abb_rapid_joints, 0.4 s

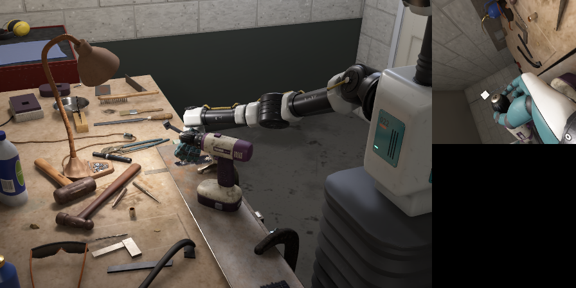R joints 24 53 34 151 -112 57, 391 -466 1109, 3 66 75, 61 58 -54, 22, tips 15 20 125, 15 72 126, 6 44 74, -10 40 66, -22 39 60. Torso joints 442. Camera 765 757 1800, -31 -82 -48, -94 35 1
MoveAbsJ [23.7,53.5,33.6,150.9,-112.2,57.4], vmax, fine, tool0;
g_MoveTo 22.5;
Set_thumb [15.3,20.2,124.5];
Set_index [15.4,71.5,125.6];
Set_middle [6.1,43.8,74.2];
Set_ring [-10.1,40.1,66.0];
Set_little [-21.7,39.1,59.8];
Set_torso [442.3];

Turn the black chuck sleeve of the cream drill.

MoveAbsJ [21.7,54.6,36.5,151.2,-110.3,58.1], vmax, fine, tool0;
g_MoveTo 4.1;
Set_thumb [18.3,58.2,110.6];
Set_index [20.9,34.7,110.5];
Set_middle [6.1,43.8,71.2];
Set_ring [-10.1,40.1,63.0];
Set_little [-20.7,39.1,57.8];
